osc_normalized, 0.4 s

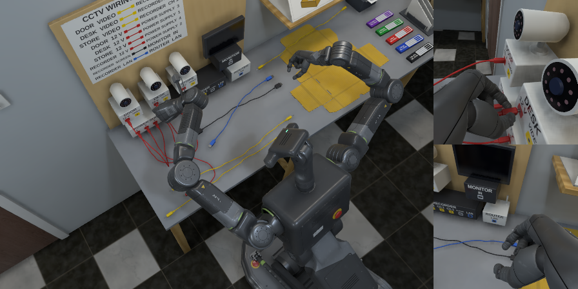R 462 -300 1056, 11 46 -88, 97 -24 0, 14, tips 14 27 124, 15 67 125, 7 44 74, -10 40 66, -21 39 59. L 742 177 968, 69 -5 -72, -3 -100 5, 0, tips 15 -37 123, 16 -58 125, 7 -45 63, -10 -43 56, -22 -42 51. Base. Camera -66 496 2246, 36 -27 -89, -64 -76 -3

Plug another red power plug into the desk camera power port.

[0.000, 0.000, 0.000, 0.000, 0.000, 0.000, 0.73, 0.000, 0.000, 0.000, 0.000, 0.000, 0.000, 0.000, 0.000, 0.000, 0.000, 0.000, 0.000, 0.000, 0.000, 0.000, 0.047, -0.011, 0.003, -0.076, -0.005, 0.093, 1.00, 0.000, 0.000, 0.000, 0.000, 0.000, 0.000, 0.000, 0.000, 0.000, 0.000, 0.000, 0.000, 0.000, 0.000, 0.000, 0.000, 0.000, 0.000]
